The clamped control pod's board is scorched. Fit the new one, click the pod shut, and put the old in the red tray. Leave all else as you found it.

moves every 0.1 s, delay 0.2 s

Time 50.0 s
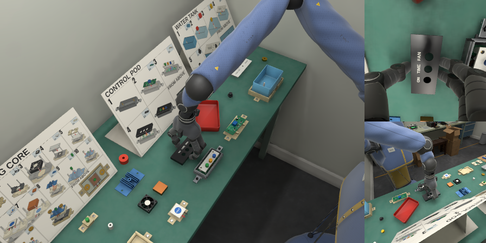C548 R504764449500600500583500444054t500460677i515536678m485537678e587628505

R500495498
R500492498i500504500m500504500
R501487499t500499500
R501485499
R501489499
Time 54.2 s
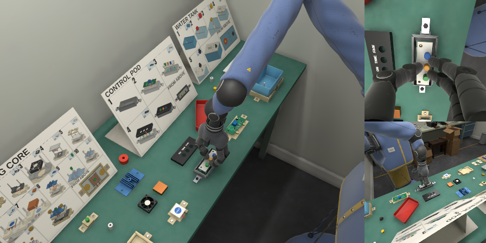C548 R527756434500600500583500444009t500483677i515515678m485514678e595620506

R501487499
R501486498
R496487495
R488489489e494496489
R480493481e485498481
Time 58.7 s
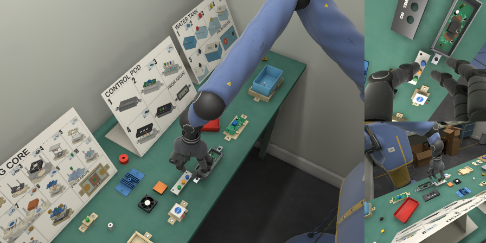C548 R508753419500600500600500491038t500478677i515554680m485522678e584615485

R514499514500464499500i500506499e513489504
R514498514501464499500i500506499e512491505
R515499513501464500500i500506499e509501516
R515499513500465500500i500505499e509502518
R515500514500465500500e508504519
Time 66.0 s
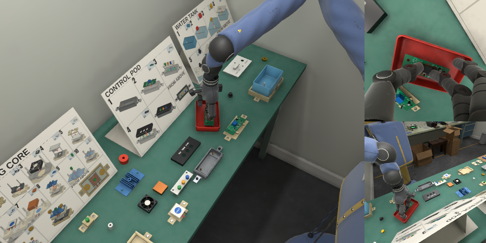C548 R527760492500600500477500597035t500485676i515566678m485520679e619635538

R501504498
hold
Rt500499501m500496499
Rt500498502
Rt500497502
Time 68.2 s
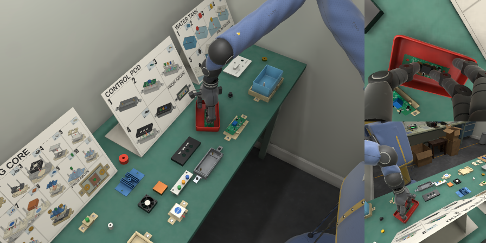C548 R527763492500600501477500597043t500478676i515566678m485520679e618636538

R500484498
R501481498
R503481498500501500500m500501500e506491498
R512485495500506500500
R525490490500513500500
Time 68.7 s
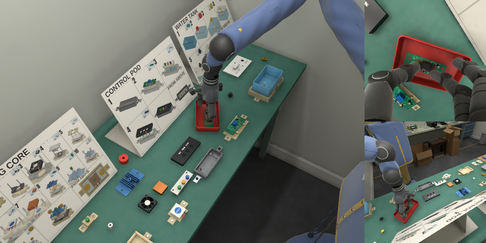C548 R527757492500600500477500597043t500478676i515566678m485522678e620634538

R537495486500523500500
R544497484500531500500e525506516
R543500484499532499500e523506514
R538501485499528499500
R527505489500519499500
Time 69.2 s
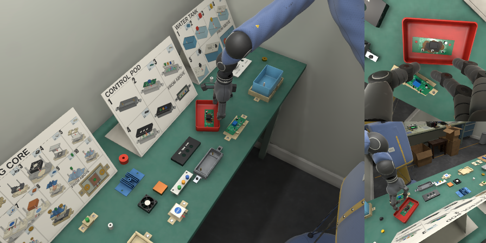C548 R544753486499600501515499599044t500478676i515566678m485522678e633633543

R517508493500510499500
R507506496
hold
R501499498
hold
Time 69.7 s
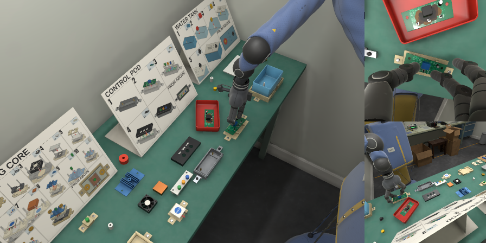C548 R554756483500600500539500592044t500478676i515566678m485522678e636635546

hold
R500499499
R500501499
R500505500500501500500
R500508500
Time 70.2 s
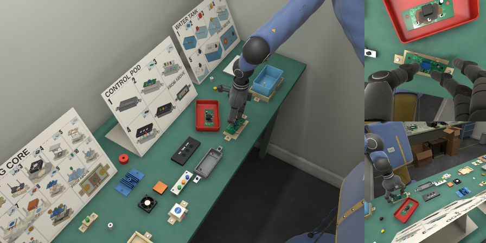C548 R554756483500600500538500592044t500478676i515566678m485522678e636635546

R500509500
R501507499
R501504499
R501502499
hold
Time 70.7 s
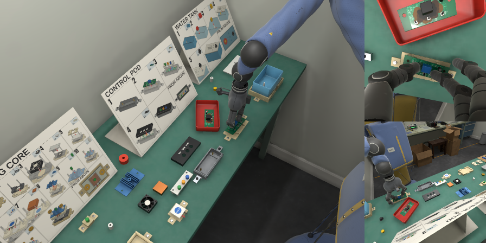C548 R554760483501600500539500592044t500478676i515566678m485522678e634638547

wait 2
Rt500500501
Rt500504501m500496500
hold
R500500499t500504501
Rt500505501m500496501
Rt500506500
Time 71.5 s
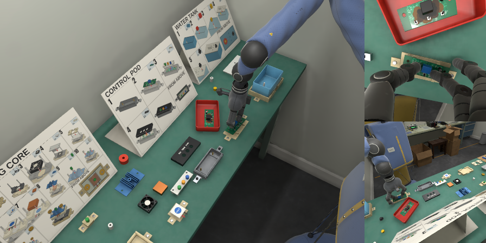C548 R554760483500600500539500592041t500480677i515566678m485521678e634638547

Rt500507498
Rt500507496m500493498
Rt500504497m500492498
Rt500502497m500492497
hold
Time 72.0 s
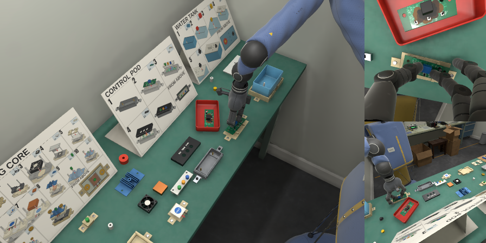C548 R554760483501600500539500592036t500484678i515566678m485520680e634638547

hold
hold
hold
R501498498
R501495498
R501491499t500502501
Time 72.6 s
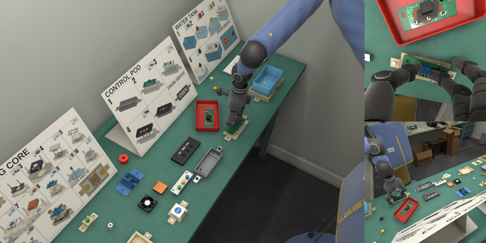C548 R554761483501600500539500592037t500482676i515566678m485518678e634638547

R500487498t500504501m500495499e505494499
R496483492e499490495
R491481484500499500500t500506499m500496498e491489490
R483487473500498500500t500507498e478490485
R477494464500497500500t500508496m500496498e467493479
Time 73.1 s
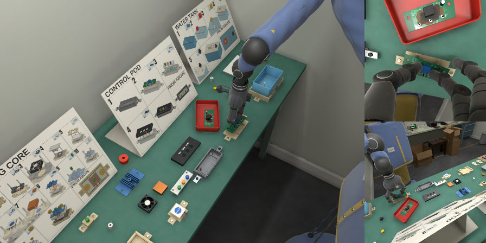C548 R553755481500600500539500592037t500483678i515566678m485518679e634635546

R474497458500497500500e460494475
R473498456500496500500e460496474
R473498455500496501500e460497472
R473499455500496501500e461499471
R473498456500497501500e464499471
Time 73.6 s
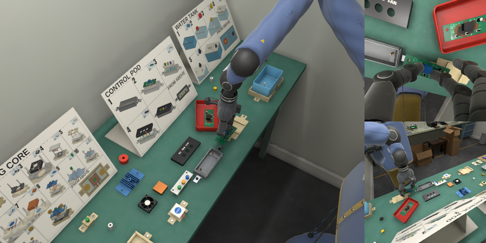C548 R538753459501600500533499594035t500486676i515566678m485521679e612629530

R474499458499497500500e466500471
R477500463499497500500
R481502469500497501500
R488505479
R493508487
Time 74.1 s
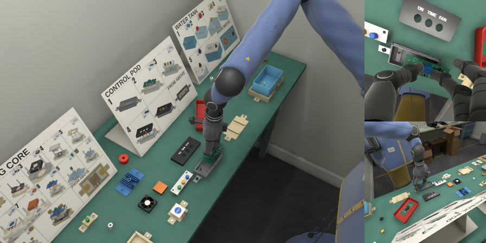C548 R526753440501600500528499596035t500486676i515566678m485521679e597628516

R498506494
hold
hold
hold
hold
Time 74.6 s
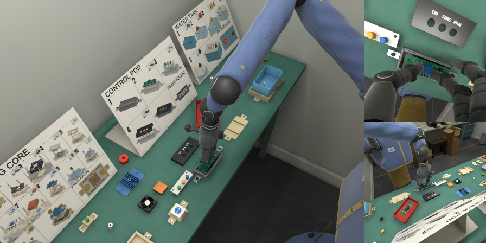C548 R523756435500600500527500596035t500486676i515566678m485521679e591630511

R499500498501501499500
R498501496
R499502496501501499500
R501502498
R502502498
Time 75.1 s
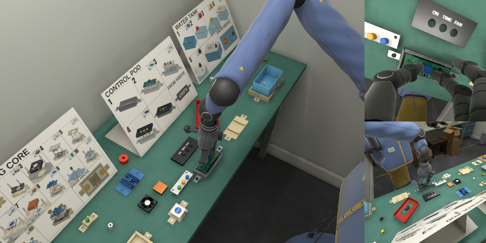C548 R523757434502600501528498596035t500486676i515566678m485521679e590630510

R501502498
R501503498
R500504499
R500505499
R500505499
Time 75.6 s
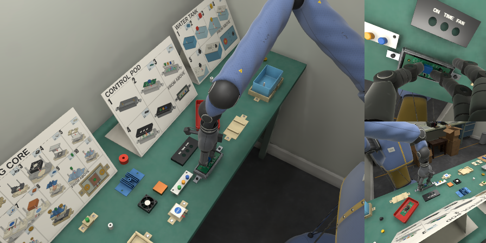C548 R523759434502600501528498596035t500486676i515566678m485521679e589631510

R501504499
R501503499
R500502499
R500500499
Rt500497501
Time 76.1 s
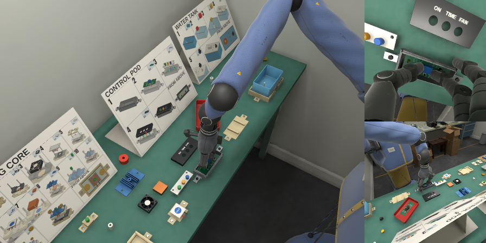C548 R523761434502600501528498596035t500486676i515566678m485521679e588633510

Rt500496501m500495498
Rt500495500m500502499
Rt500497499m500503499
Rt500496499m500503499
Rt500496499m500503500
Rt500495500
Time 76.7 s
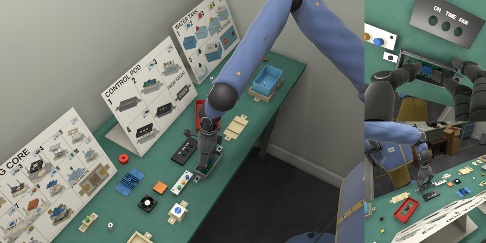C548 R523762434502600501528498596040t500482676i515566678m485522678e588633510

Rt500498501m500502502
Rt500501501m500500501
Rm500498501
Rt500503501m500497501
Rt500504500m500496500
Rt500504500
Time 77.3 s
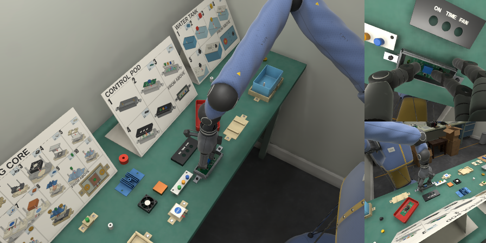C548 R523761434502600501528498596043t500479676i515566678m485523679e588633510

Rt500503499m500497498
Rt500500499m500500499
Rt500497499m500502499
R501498499
R501497499t500497501m500501500
Rt500499501
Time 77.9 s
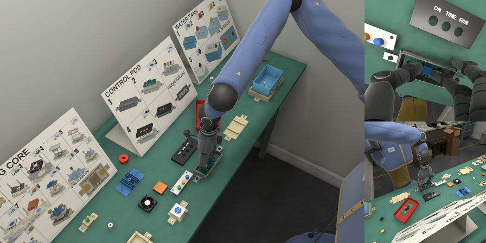C548 R523762434502600501528498596040t500481675i515566678m485522678e588633510

Rt500499501
Rt500499500
Rt500499500
Rt500499500
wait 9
R500494499t500498500i500492500
R500488499i500489500
R501483498t500498500i500489500e505490497
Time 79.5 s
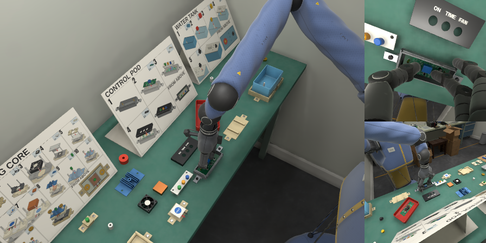C548 R523761434502600501528498596044t500478676i515566678m485523678e588633510

R500482497501501500500i500488500
R495485492500509500500i500488500
R488489487500519500500i500488500
R486495485500528500500i500488500
R487497485500534500500i500488500
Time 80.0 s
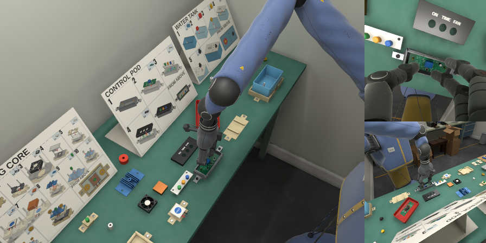C548 R521753431502600501541498591036t500476676i515546678m485523678e588629507

R488499485500536501500i500488500e487511493
R488499486500536501500i500488500
R488498485500536501500i500487500e487509491
R487499485500537501500t500502500i500500499m500498500e490498484
R487499485500537501500t500505499i500500499m500495499e491497483
